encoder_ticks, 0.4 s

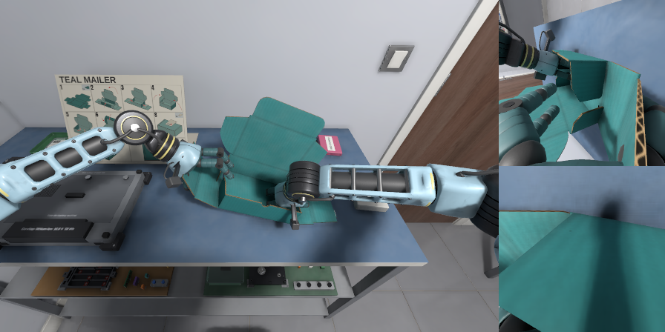R joints 85 39 -104 110 -125 68 170, 502 -101 858, 42 2 -91, -2 100 2, 0, tips 18 -10 106, 19 5 102, -19 4 100, -19 -11 106. L joints 75 53 -76 103 -68 61 135, 479 85 987, 3 -70 -72, -3 72 -70, 78, tips 19 52 126, 19 -42 127, -19 -42 127, -19 51 126. Torso joints 677. Base. Head 0 45. Camera 129 10 1381, 71 -1 -70, 0 -100 1
3012,2489,869,3299,631,2822,3978,0,18,-10,106,19,5,102,-19,4,100,-19,-11,106,2906,2653,1189,3223,1269,2745,3580,78,19,52,126,19,-42,127,-19,-42,127,-19,51,126,677,0,0,2048,2047,2559

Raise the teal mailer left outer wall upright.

3004,2473,858,3290,622,2826,3980,0,18,0,98,19,-7,93,-19,-6,94,-19,8,90,2878,2582,1163,3200,1233,2681,3597,61,19,30,126,19,-42,127,-19,-42,127,-19,32,126,676,0,0,2046,2046,2558
